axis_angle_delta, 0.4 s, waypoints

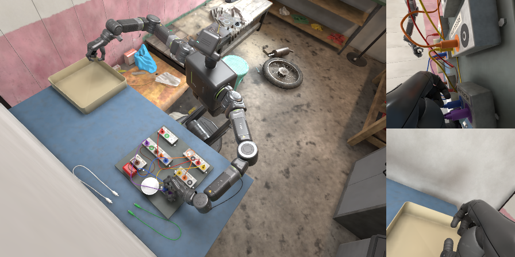R 539 -434 189, 37 21 -91, 93 0 38, 11, tips 17 28 106, 18 66 108, 6 43 74, -10 40 66, -21 39 59. L 599 380 70, 70 -41 -59, 46 88 -7, 12, tips 19 -28 106, 18 -66 108, 6 -44 74, -11 -40 68, -21 -39 59. Base. Camera 766 608 1103, -40 -35 -85, -79 60 13

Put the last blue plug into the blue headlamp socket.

right position: -0.1 0.0 0.0; gripper: 1.1; thumb: 0.1 0.0 0.0; index: -0.1 0.0 0.0; middle: 0.0 0.0 0.0; ring: 0.0 0.0 0.0; little: 0.1 0.0 0.0
left position: -2.5 -0.4 10.2; rotation: 0.24 -0.88 -0.41 0.1; gripper: 1.1; thumb: -0.1 -0.1 0.0; index: 0.0 0.0 0.0; middle: 0.0 0.1 0.0; ring: 0.1 0.0 -0.1; little: 0.1 0.0 0.0
base: 0.0 0.0 0.0
